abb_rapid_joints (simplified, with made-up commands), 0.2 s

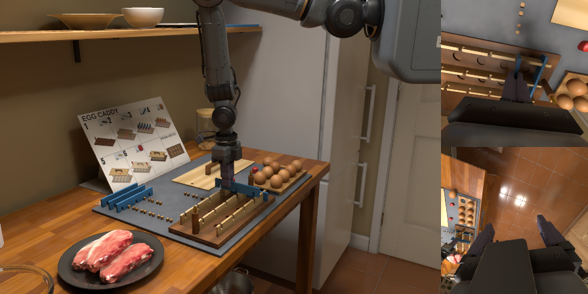R joints 153 4 -134 116 -30 43 -159, 390 -29 443, 0 0 -100, 0 -100 0, 94. L joints 6 108 -80 118 -17 -7 -23, 103 536 91, -3 -4 -100, 87 -49 -1, 5. Torso joints 774. Base. Camera -1011 487 559, 95 6 -30, 6 -100 -1
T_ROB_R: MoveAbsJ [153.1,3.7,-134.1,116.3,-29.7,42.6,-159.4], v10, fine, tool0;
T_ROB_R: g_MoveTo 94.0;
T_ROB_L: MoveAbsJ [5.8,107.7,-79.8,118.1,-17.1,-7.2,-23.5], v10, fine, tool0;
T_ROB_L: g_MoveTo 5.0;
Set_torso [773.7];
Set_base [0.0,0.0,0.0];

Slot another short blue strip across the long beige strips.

T_ROB_L: MoveAbsJ [5.7,107.5,-79.8,118.0,-17.1,-7.3,-23.5], v10, fine, tool0;
T_ROB_L: g_MoveTo 0.0;
Set_base [0.1,0.1,0.0];
